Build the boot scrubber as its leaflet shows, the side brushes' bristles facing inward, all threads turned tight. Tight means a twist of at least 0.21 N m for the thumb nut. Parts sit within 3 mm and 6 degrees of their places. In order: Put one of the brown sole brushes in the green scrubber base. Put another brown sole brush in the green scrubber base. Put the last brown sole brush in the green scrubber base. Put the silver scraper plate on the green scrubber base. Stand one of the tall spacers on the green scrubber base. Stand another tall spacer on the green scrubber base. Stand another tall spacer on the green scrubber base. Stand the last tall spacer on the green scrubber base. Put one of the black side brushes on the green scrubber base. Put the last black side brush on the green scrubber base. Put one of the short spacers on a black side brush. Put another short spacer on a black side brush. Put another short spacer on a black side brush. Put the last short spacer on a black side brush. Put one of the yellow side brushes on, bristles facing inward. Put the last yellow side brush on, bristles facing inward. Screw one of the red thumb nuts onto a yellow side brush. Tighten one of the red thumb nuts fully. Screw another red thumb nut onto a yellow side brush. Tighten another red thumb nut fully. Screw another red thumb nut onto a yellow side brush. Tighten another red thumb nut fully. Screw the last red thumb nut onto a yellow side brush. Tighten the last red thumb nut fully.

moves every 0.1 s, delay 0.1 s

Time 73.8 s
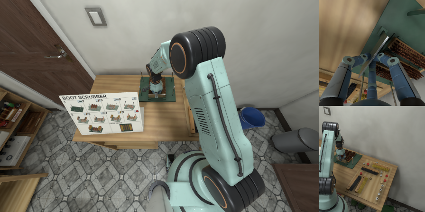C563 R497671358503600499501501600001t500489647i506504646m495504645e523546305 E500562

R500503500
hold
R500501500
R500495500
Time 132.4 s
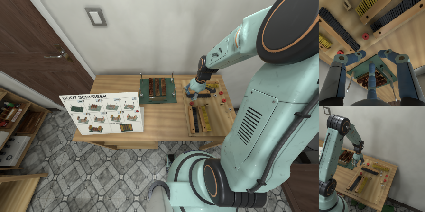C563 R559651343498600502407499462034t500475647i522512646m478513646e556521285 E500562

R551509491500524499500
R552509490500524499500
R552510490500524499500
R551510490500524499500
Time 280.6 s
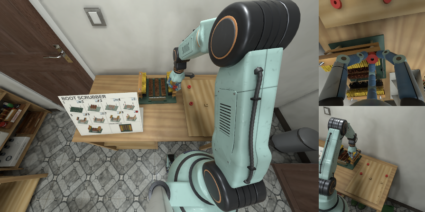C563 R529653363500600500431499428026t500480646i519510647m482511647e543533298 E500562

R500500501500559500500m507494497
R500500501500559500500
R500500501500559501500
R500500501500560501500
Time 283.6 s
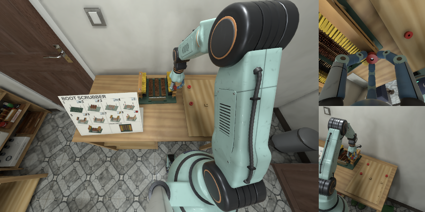C563 R529653363500600499538500407029t500478646i519512647m480511647e543533299 E500562

Ri503501500
hold
R500500500500496500500
R500500500500476500500
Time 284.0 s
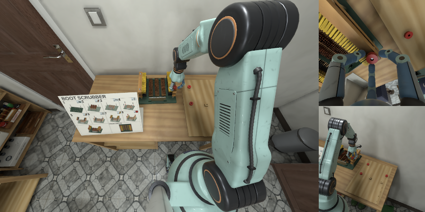C563 R529653363500600499538500407038t500474646i523514647m476513647e543533299 E500562

R500500500501455500500
R500500500501447500500m501500499
R500500500500445500500
R500500501500445500500
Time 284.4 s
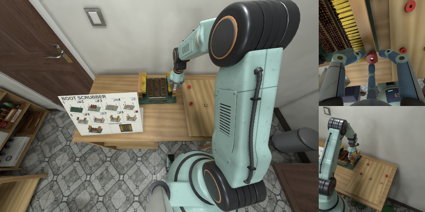C563 R529653363500600500582500443038t500473646i523513647m476513647e543533298 E500562

R500500500500444500500
R500500500500445499500
R500500500500444499500
R500500500500444500500
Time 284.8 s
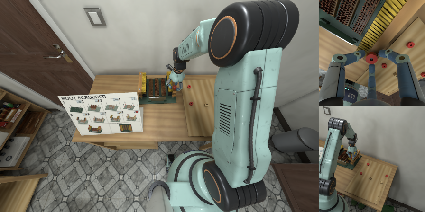C563 R529653363500600500597500522037t500473646i523513647m477513646e542533299 E500562

R501500500500445500500
R501500500500445500500
R500500500500445500500
R499500500500444500500
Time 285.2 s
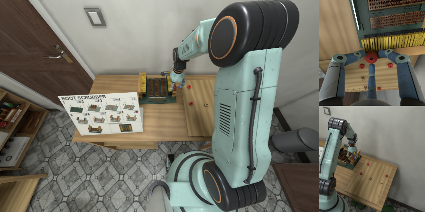C563 R529653363500600500547500588037t500473646i523513647m477513646e542533299 E500562

R500500500500445500500
R500500500500444500500
R500500500500444500500
R500500500500445499500
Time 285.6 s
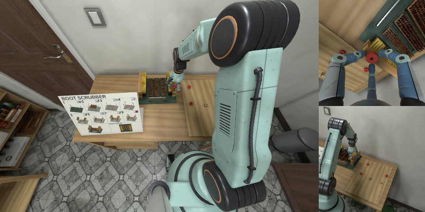C563 R529653363500600500465500594037t500473646i523513647m477513646e543533299 E500562

R500500500500444499500
R500500500500444500500
R500500500500445500500
R500500500500445500500
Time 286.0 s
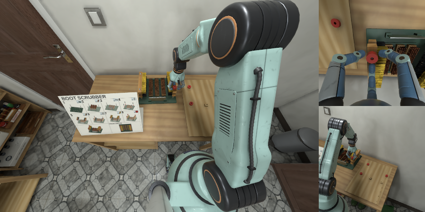C563 R529653363500600500406500535037t500473646i523513647m477513646e543533299 E500562

R500500500500444500500
R500500500501445500500
R500500500501443500500
R500500500500444499500
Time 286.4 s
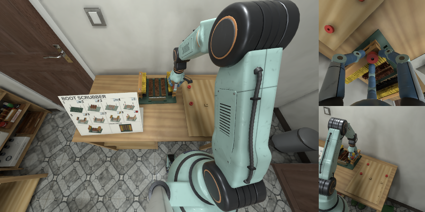C563 R529653363499600500412499453037t500473646i523513647m477513646e543533298 E500562

R500500500500449499500t500505500i495497499m503498500
R500500500500469500500
R500500500500489500500t500505500i495497499m503498500
Rt500505500i496498500m503498500
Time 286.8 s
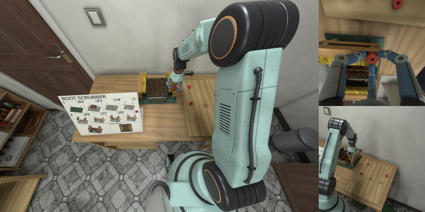C563 R529653363500600500462500407031t500477646i520512647m479512646e543533299 E500562

Rt500504500i501500500m503498500
Rt500501500i499500500m500500501
Rt500504498i493496497m506497498
Rt500508496i487493494m511494495
R500500500500504500500t500509496i488493494m511493494
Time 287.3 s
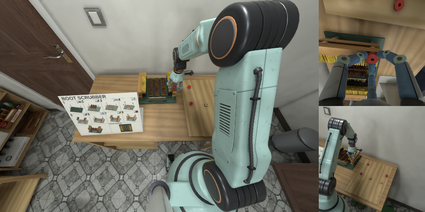C563 R529653363500600500464500407025t500481646i518511646m481511647e542533299 E500562

R500500500500524500500
R500500500500544500500m510494495
R500499500500554500500i488493494
R500499500500555500500t500510496i486493494m512493494
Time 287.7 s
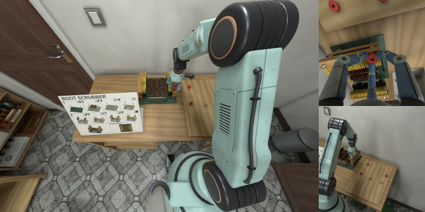C563 R529653363500600500426500432024t500481646i518510646m482511646e543533299 E500562

R500500500500555501500t500511495i484492492m513492493
R499499501500556501500t500512494m514491492
R499499501500555500500
R499499501500555500500i483492492
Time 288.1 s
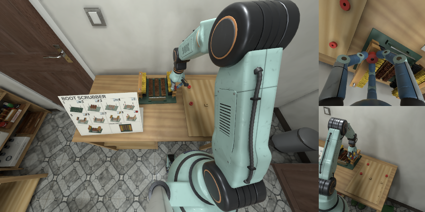C563 R529653363500600500400500509024t500481646i518510646m483510646e543533299 E500562

R500499501500556500500
R500499501500556500500
R500499501500556500500
R500499502500556501500
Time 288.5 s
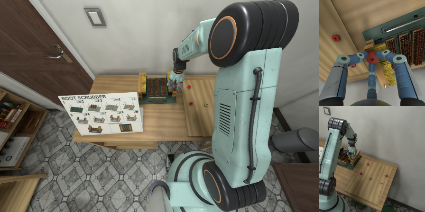C563 R529653362500600499442501581024t500481646i518509646m483510646e542533299 E500562

R500499502501555501500
R500499501501555500500
R500499501500556500500
R500499502500556500500
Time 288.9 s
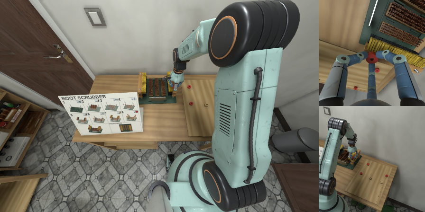C563 R529653362500600500521500598024t500481646i518509646m483510646e543533299 E500562

R501499502500556500500
R501499501500556500500
R500499501500556500500i483495492m513492493
R500499501500556500500
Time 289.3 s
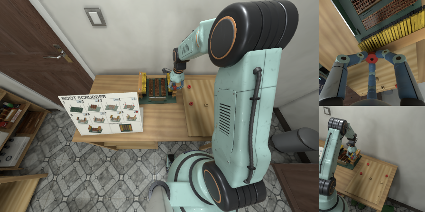C563 R529653363500600499588500548024t500480646i518508646m483511645e543533299 E500562

R501499502500556500500m511489493
R501499501500556500500i482499492m511486492
R501499500500555500500i481502493m510484493
R501499500500552500500i481503493m510482493
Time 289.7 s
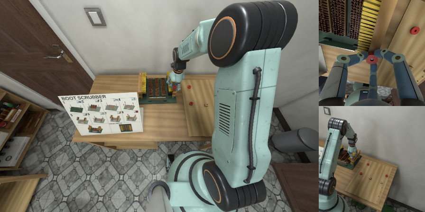C563 R529653363500600499594500467024t500481646i519504645m484515646e543533299 E500562

R501499499500533500500i482503493m509481492
R500499498500512500500i483505494m507478492
Ri483506494m507477492
R499499499
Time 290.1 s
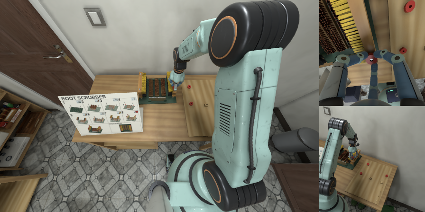C563 R529653363499600500574500433023t500481646i516504645m485516646e543533299 E500562

Rt500509496i488501496m508485494
Rt500503499i496501499m502495499
Rt500499500i501500500m499500500
Rt500497500i502502500m497501500
Rt500495500i503503500m495501500
R500500499t500489500i510510500m488502500
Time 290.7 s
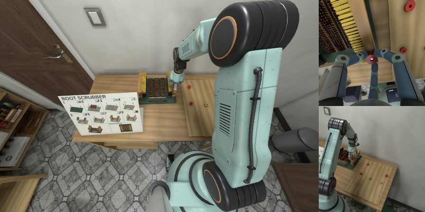C563 R529653363499600500574500433027t500479646i519504646m484518646e543533299 E500562

Ri511512500m490499500
Ri507509501m493498501
Ri502504501
Ri499501501
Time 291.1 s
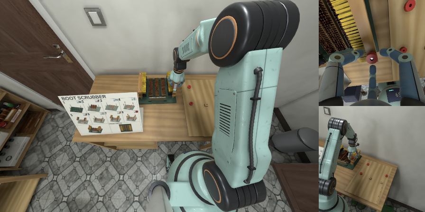C563 R529653363499600500574500433047t500469646i529515646m474518646e543533299 E500562

hold
Rm500499500
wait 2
R502487500500498500500
R506475500500493500500t500503501i497499500m502498500
R520481501500477500500t500503499i495497498m505497498
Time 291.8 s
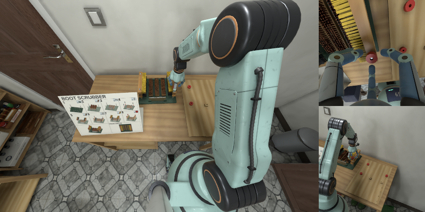C563 R529651363499600499575500434048t500468646i528516647m473516647e543532297 E500562

R534494503500460499500t500502500i498499500m502499500
R543503504500451499500t500504499i494496498m506496498
R545507504500448500500t500499501i501501501m499500501
R545510504500447500500t500499501i501501501
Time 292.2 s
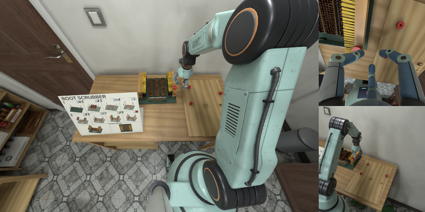C563 R542647364500600500598500480039t500472646i524514646m476514646e549530296 E500562

R544511504500448499500
R544512503500448499500m499501500
R544512503500447499500
R545512503501447500500
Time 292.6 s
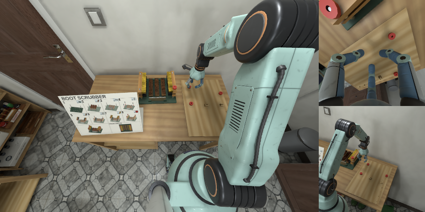C563 R562651365500600499583501556042t500471647i525515647m475514647e558533299 E500562

R544512504501448500500
R545513504500447499500
R544512503500447499500
R543512503500448499500
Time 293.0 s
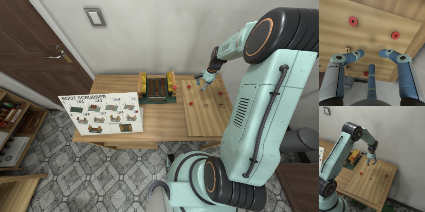C563 R582657367499600500517500599042t500471647i525515647m475514647e567537302 E500562

R543512503500448499500
R545512504500447499500
R544512504501448499500
R545513503501447499500
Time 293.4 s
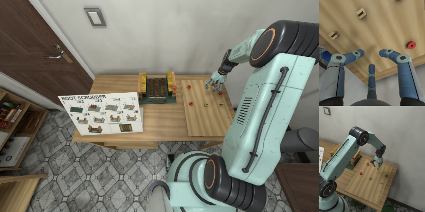C563 R601662368499600499442500581042t500471647i525515647m475514647e577544305 E500562

R544512503500448499500
R542511503500450499500
R537512503500455499500
R525515502501469499500
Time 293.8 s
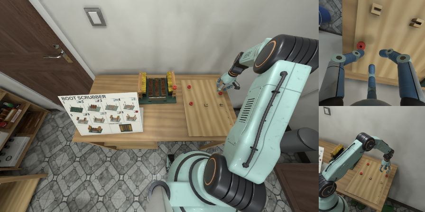C563 R620668369499600500401499517042t500471647i525515647m475514647e588553307 E500562

R513516501501485499500
R505510500500494499500
hold
R499500500
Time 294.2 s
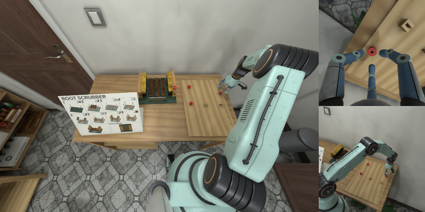C563 R628673370500600500401500486042t500471647i525515647m475514647e592560309 E500562

hold
hold
hold
R500507500
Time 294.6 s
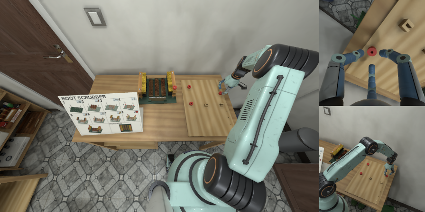C563 R628674370500600500401500486042t500471647i525515647m475514647e592559309 E500562

R500514500
R500516501
R500514500
R500512500
